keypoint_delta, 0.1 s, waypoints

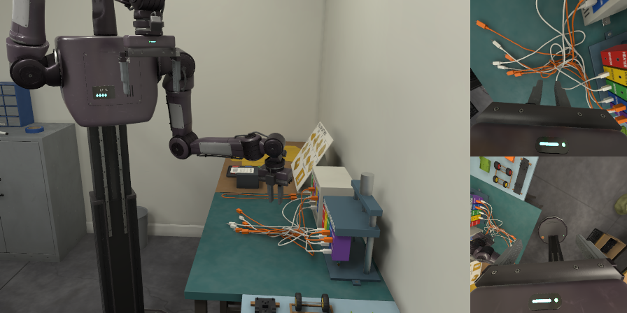R -199 114 936, 0 100 0, -89 0 -45, 110. L 146 546 1264, 6 99 10, 86 -1 -50, 24. Base. Camera 706, 0 29 96, 100 0 0

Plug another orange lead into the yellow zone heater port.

R500500499501500501501500501 L476509537493502497483502475 B500500500
